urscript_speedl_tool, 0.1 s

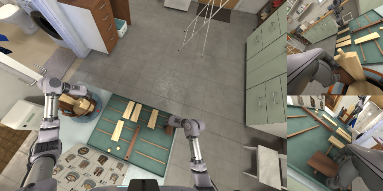R 210 825 77, 0 100 0, -94 0 35, 57, tips 15 11 124, 24 83 125, 5 83 125, -11 40 66, -27 38 59. L -399 674 248, -8 100 -1, -98 -8 -17, 9, tips 15 -35 123, 22 -59 125, 5 -59 125, -12 -43 56, -28 -40 51. Base. Head 0 69. Camera 856, 0 93 36, 100 0 0

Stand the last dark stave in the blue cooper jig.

speedl(in_tool([0.001, 0.001, 0.020, 0.00, 0.00, 0.00]), a=5) # right
rq_move(102) # right
set_thumb([0.000, 0.000, 0.000]) # right
set_index([0.000, 0.000, 0.000]) # right
set_middle([0.000, 0.000, 0.000]) # right
set_ring([0.000, 0.000, 0.000]) # right
set_little([0.000, 0.000, 0.000]) # right
speedl(in_tool([0.007, -0.026, 0.058, -0.08, -0.02, 0.00]), a=5) # left
rq_move(255) # left
set_thumb([0.000, 0.000, 0.000]) # left
set_index([0.000, 0.000, 0.000]) # left
set_middle([0.000, 0.000, 0.000]) # left
set_ring([0.000, 0.000, 0.000]) # left
set_little([0.000, 0.000, 0.000]) # left
set_base([0.000, 0.000, 0.00])
set_head([0.00, 0.00])
